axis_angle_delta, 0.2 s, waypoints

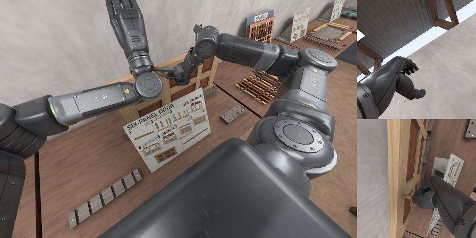R 462 -275 340, 59 70 -40, -1 -50 -87, 0, tips 15 43 124, 16 54 125, 6 43 70, -10 40 63, -21 39 56. L 494 -178 560, 98 -18 1, 2 7 -100, 60, tips 15 -9 124, 21 -84 126, 4 -84 126, -12 -84 122, -27 -87 109. Base. Head -35 55. Camera 50 -43 675, 47 -33 -82, -57 -82 0

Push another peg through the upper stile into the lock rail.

right position: 1.0 0.0 0.2; rotation: 0.29 -0.46 -0.84 0.5; thumb: 0.0 0.9 -0.3; index: 0.1 -0.7 -0.2; middle: 0.0 0.0 -0.1; ring: 0.0 0.0 -0.3; little: 0.0 0.1 -0.2
left position: 0.0 0.0 0.0; rotation: -0.75 -0.05 0.66 0.1; gripper: 6.0; thumb: -0.1 0.1 0.0; index: 0.0 0.0 0.0; middle: 0.0 0.0 0.0; ring: 0.0 0.0 0.0; little: 0.0 0.0 0.0
base: 0.0 0.0 0.0
